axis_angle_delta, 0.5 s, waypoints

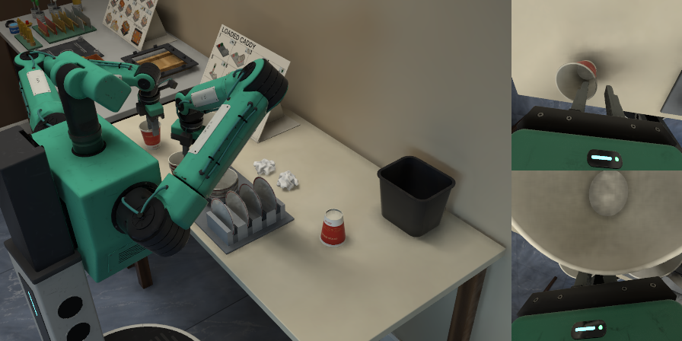R 404 134 122, -7 10 -99, 50 -86 -12, 18. L 436 405 93, 2 13 -99, -17 -98 -13, 30. Camera -394 -1207 1191, 50 64 -59, 77 -64 -5

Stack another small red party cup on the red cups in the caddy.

right position: 0.0 0.0 0.1; rotation: 0.52 -0.86 0.00 0.2
left position: 0.0 0.0 0.0; rotation: 0.53 -0.83 -0.18 0.1; gripper: 0.0
